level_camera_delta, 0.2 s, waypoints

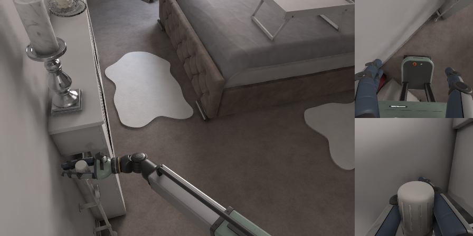R -340 840 452, -99 0 -17, -17 0 99, 9, tips 0 -7 154, 12 17 157, -12 22 157. L -135 686 28, -1 100 0, 47 0 88, 126, tips 0 75 145, 12 -74 147, -12 -74 147. Camera 1612, 4 76 65, 100 -5 0

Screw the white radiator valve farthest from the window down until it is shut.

R501501498500497500491t500534486i500501500m500494499 L500500500
